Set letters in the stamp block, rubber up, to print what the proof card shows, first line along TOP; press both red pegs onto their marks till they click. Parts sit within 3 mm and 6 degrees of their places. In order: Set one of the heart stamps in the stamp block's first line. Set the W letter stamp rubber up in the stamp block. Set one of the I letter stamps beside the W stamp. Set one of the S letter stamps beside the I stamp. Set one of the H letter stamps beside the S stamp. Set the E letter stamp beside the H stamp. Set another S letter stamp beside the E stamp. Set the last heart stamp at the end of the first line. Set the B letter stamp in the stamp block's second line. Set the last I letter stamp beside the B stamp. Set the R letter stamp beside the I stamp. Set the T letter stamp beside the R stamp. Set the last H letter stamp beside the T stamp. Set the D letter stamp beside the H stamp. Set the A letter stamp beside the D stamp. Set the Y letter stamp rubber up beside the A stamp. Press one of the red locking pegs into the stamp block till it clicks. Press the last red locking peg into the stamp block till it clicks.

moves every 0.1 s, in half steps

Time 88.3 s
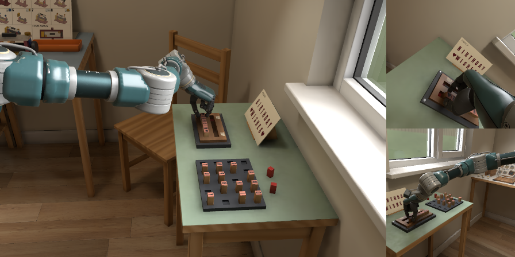C532 R517656529501600500600499507009t515530624i516562625m507545562r490543555l478542551e481592446

Ri499503500m500499504r500499504l500499503
R498490498t500499500m500499508r500498507l501498505
R498476498l501499503
R501460490r500500504l501498503
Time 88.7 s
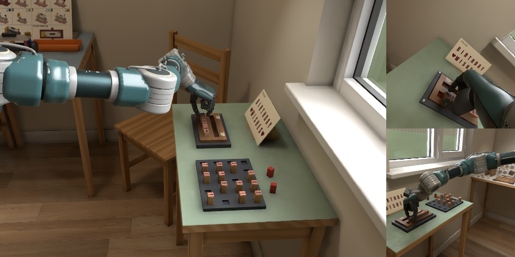C532 R517654529501600500600499507010t515529624i515565625m507543570r490541562l478540555e481591445

R506454475m499500502r500500502l501498503
R517460449m499500502r500500502
R527476423m500500502l500500502
R533492404m500500502r500500502e527490409
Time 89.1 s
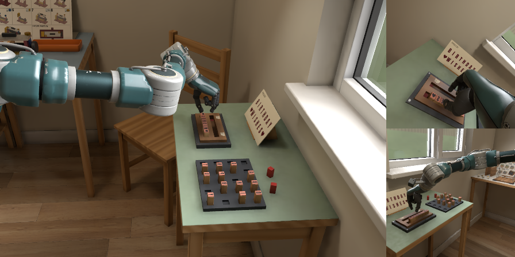C532 R521646520502600500600498507010t515529624i515565625m506543572r490541565l479538558e486588436

R534500398500498502500m500500502r500499501e523490406
R534500398e516492403
R534500398e511492406
R536500398e504492404
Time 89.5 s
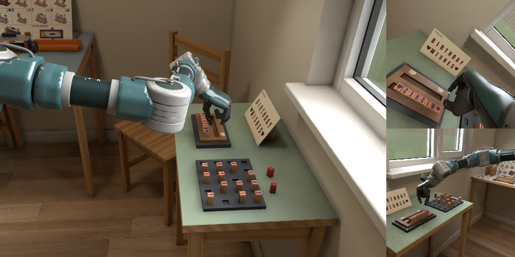C532 R528647499501600500600499508010t515529624i515565625m506543574r490540566l479539559e490586415

R536498398e501486409
R536500396
R534500398
R534500398
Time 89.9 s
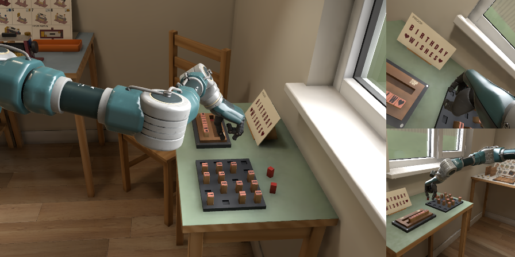C532 R536647478501600500600499508010t515529624i515565625m506543574r490540566l479539559e490584397

R536498398
R536498398498498502500
R536500396
R534502398
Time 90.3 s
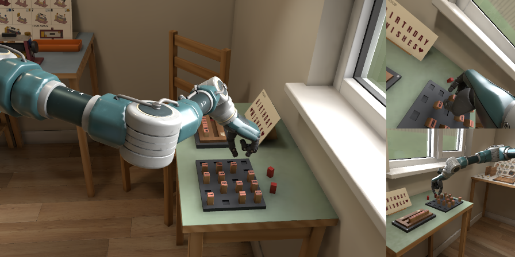C532 R544647457500600500600500509010t515529624i515565625m506543574r490540566l479539559e486581381

R532504402
R527514419e482482458
R518528443e489494477
R510538470e495504493
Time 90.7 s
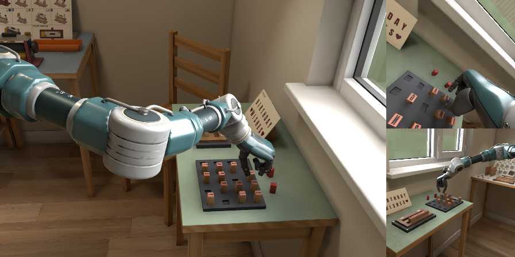C532 R550650441500600500600500509010t515529624i515565625m506543574r490540566l479539559e482578371

R502540488
R498528498
R496512501
hold
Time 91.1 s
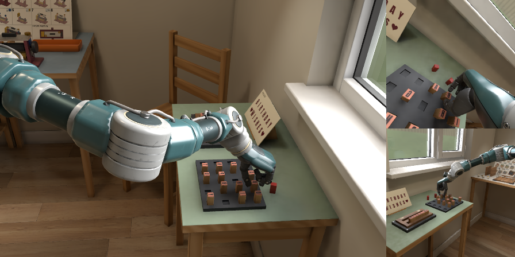C532 R551656439500600500600500509010t515529624i515565625m506543574r490540566l479539559e482580372

hold
Rt500501500i500498500
Rt500503500i501495500
hold
Rt500503500i501495500
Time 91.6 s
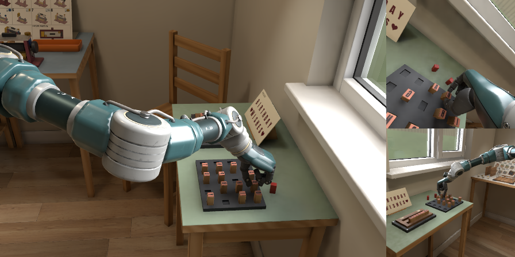C532 R551656439500600500600500508006t515531624i516561625m506543574r490540566l479539559e482580372

Rt500503500i500495500
Rt500499500i500499499
Rt500504499i500495498m500500499r500500499l500501499
Rt501508498i501493497m500500497r500500497l501500497
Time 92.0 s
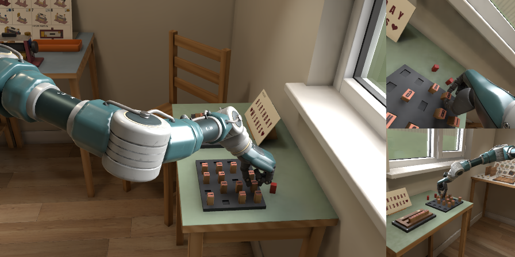C532 R551656439500600500600500508006t515531624i516559625m506543574r490540565l479539559e482580372

R498496500l501500497
R498482500t501508498m500500497r500500497l501501497
R496464501m500500497r500500497l501500498
R493442509m500500497l500500498
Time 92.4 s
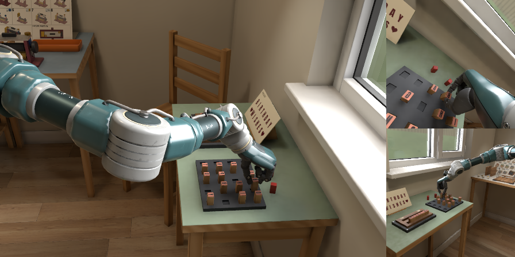C532 R551653439500600500600500508004t515532624i516559625m506544570r491540561l479540555e482579371

R489432524m500500497r500500497l500500498
R481442553
R471462579t500508498i501493498m500500497r499501497l500501498
R466482600
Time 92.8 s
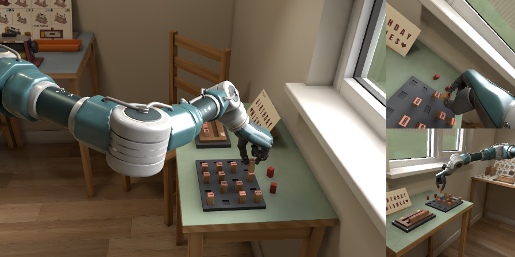C532 R547642448500600500600500508004t515532624i516559625m506544567r491540558l479540553e483578375

R463492606m500500497e528510571
R461496607m500500497r500501499l500501499e527510577
R461496605e524510581
R461498605t501507498m500501499r500501499l500501499
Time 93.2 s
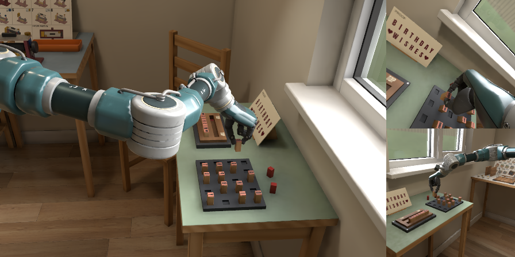C532 R540641470499600500600501509004t515532624i516559625m507544563r490541557l478541551e489581390

R463496606
R461498607
R463498604r500502499
R465502596e501510589
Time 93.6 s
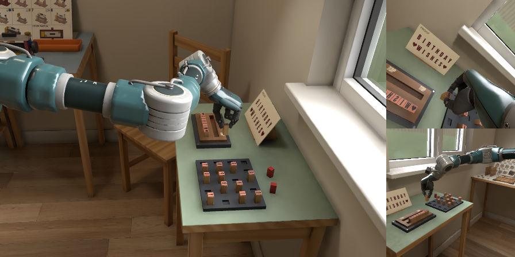C532 R533641492499600499600501509005t515532624i516559625m507545563r490542556l478542551e491584409

R470508583e497508577
R475524554e496510553
R484538527
R493538505
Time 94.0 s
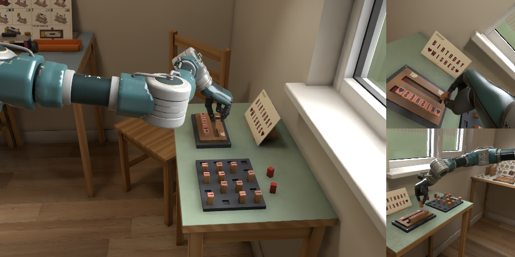C532 R528646504499600499600501508005t515532624i516559625m507545563r490543556l478542551e490586420

R495530497
R497516496
hold
hold
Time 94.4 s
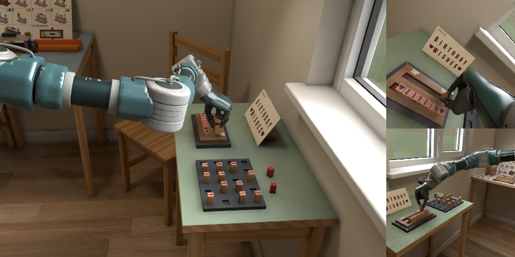C532 R528650504500600500600500509005t515532624i516559625m507545563r490543556l478542551e489588420

hold
R498500500502502502500
R500502500503504504500
R500504498
R498506500
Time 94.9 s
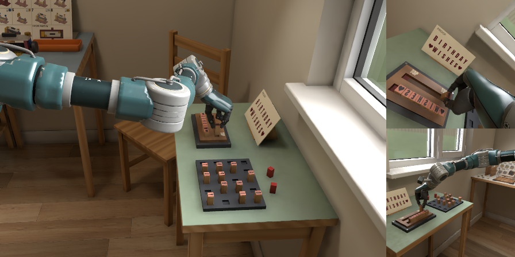C532 R528651504498600501600502507005t515532624i516559625m507545563r490543556l478542551e489588420

R498508500
R498510500
R498510498
R497508496
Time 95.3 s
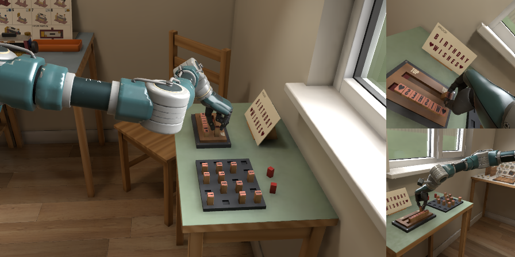C532 R528653503498600501600502507005t515532624i516559625m507545563r490543556l478542551e489589421

R497508494
R497508492
R497508494
R497506496
